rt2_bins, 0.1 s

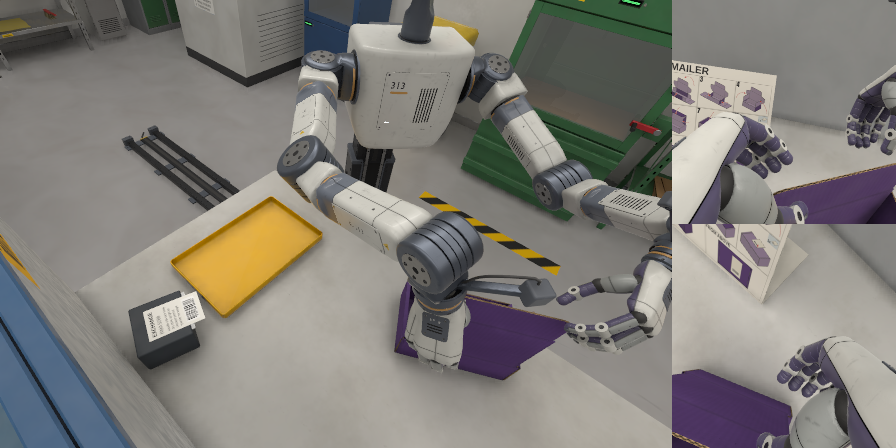R 694 -79 1172, -39 56 -73, 73 -29 -61, 52, tips 15 14 124, 21 80 125, 4 81 125, -13 81 122, -28 83 110. L 704 100 1206, -21 -68 -70, -93 37 -7, 38, tips 15 -21 124, 21 -73 125, 4 -73 125, -13 -74 122, -27 -76 109. Base. Camera 889 -336 1663, -65 15 -74, 14 99 8

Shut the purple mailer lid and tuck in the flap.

0 128 128 128 128 128 128 117 128 128 128 128 128 128 128 128 128 128 128 128 128 128 128 127 124 124 128 128 128 175 128 128 128 128 128 128 128 128 128 128 129 128 128 128 128 128 128 128
